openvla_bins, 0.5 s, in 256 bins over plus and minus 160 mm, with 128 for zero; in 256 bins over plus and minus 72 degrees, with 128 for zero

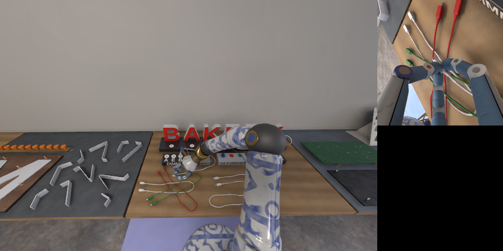R -67 280 727, -67 67 32, 72 47 51, 6, tips 0 -8 144, 12 4 145, -11 3 145. Base. Camera 715, 0 -82 -58

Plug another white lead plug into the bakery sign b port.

125 113 127 130 128 120 0 128 135 124 119 123 122 137 123 122 128 128 128
